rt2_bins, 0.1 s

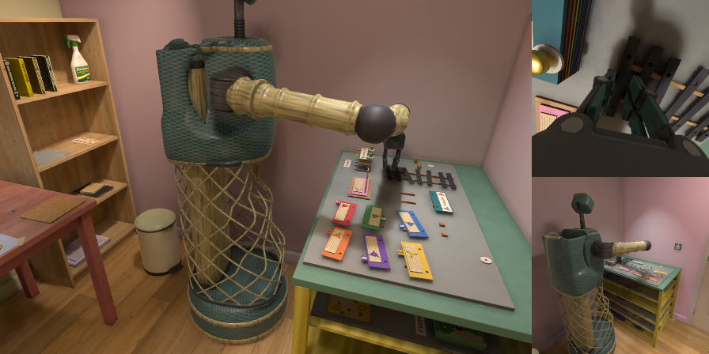R 701 80 57, 0 0 -100, 100 -2 0, 26. Base. Camera 470 -1342 632, -20 88 -43, 97 23 0

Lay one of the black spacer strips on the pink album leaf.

0 128 128 124 128 128 128 197 128 128 128
